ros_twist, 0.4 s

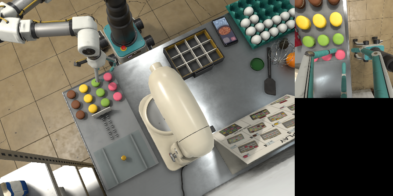R 444 -266 51, 0 0 -100, -80 60 0, 58, tips 0 -35 199, 31 18 199, -31 18 199. Base. Camera 966 -275 1189, -26 11 -96, 48 87 -3

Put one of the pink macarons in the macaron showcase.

twist: {linear: {x: 0.003, y: 0.004, z: -0.045}, angular: {x: 0.00, y: 0.00, z: 0.00}}
gripper: {position: 0.058}
thumb: {thumb_x: 0.000, thumb_y: 0.000, thumb_z: 0.000}
index: {index_x: 0.000, index_y: 0.000, index_z: 0.000}
middle: {middle_x: 0.000, middle_y: 0.000, middle_z: 0.000}
cmd_vel: {linear: {x: 0.000, y: 0.000}, angular: {z: 0.000}}
